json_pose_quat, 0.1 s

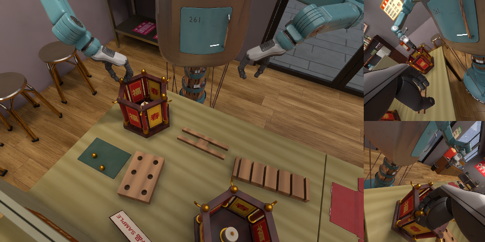R 314 -332 989, 0 0 -100, 5 100 0, 16, tips 15 31 124, 25 62 124, 7 63 125. L 360 141 1034, 0 0 -100, 2 100 0, 30, tips 15 -25 125, 24 -69 125, 7 -69 125. Base. Camera 907 -156 1500, -60 6 -80, 7 100 3
{"right": {"position": [0.314, -0.332, 0.989], "rotation": [0.001, 0.023, 1.000, 0.001], "gripper": 0.016, "thumb": [0.015, 0.031, 0.124], "index": [0.025, 0.062, 0.124], "middle": [0.007, 0.063, 0.125]}, "left": {"position": [0.360, 0.141, 1.034], "rotation": [0.001, 0.010, 1.000, 0.001], "gripper": 0.030, "thumb": [0.015, -0.025, 0.125], "index": [0.024, -0.069, 0.125], "middle": [0.007, -0.069, 0.125]}, "base": [0.000, 0.000, 0.000]}

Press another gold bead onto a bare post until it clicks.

{"right": {"position": [0.313, -0.333, 1.000], "rotation": [-0.001, 0.023, 1.000, 0.000], "gripper": 0.017, "index": [0.025, 0.062, 0.125]}, "left": {"position": [0.360, 0.141, 1.033], "index": [0.024, -0.070, 0.125], "middle": [0.007, -0.070, 0.125]}}
